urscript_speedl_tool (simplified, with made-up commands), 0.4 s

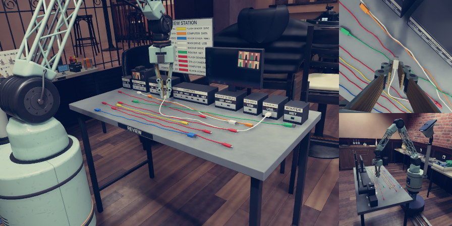R -52 391 1311, -2 100 1, 99 2 -16, 16. Base. Camera 466, -3 36 93, 100 8 0

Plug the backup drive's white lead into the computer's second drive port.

speedl(in_tool([0.001, 0.217, 0.012, 0.01, -0.02, 1.18]), a=5)
rq_move(255)
set_base([0.000, 0.000, 0.000])
